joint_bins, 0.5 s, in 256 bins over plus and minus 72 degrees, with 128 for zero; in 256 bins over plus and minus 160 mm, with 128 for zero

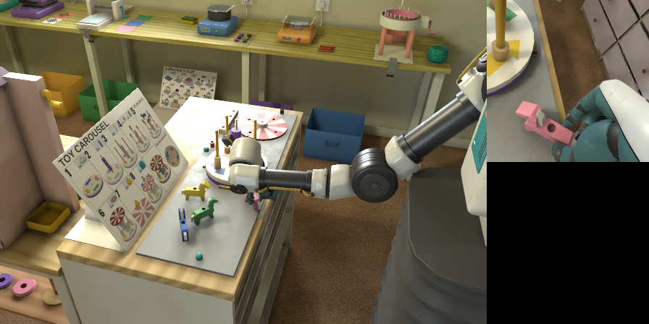R joints 33 -7 53 -31 -99 135, 508 -251 847, 22 5 -98, -61 -77 -17, 8, tips 15 30 125, 16 62 126, 6 44 74, -10 40 66, -21 40 59. Torso joints 449. Base. Camera 269 665 1652, 24 -78 -58, -96 -29 0

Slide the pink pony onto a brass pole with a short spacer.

128 128 128 128 128 128 0 129 139 124 130 118 124 128 128 126 128 128 126 128 128 127 128 128 128 128
